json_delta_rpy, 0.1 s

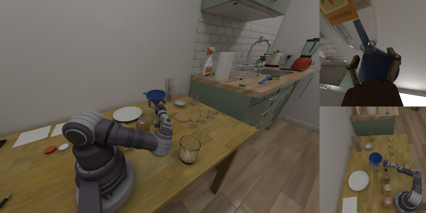R 320 238 889, 24 96 17, -97 24 0, 72. Camera 47 -262 1155, 45 76 -47, 86 -51 0

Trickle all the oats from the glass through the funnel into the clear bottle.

{}
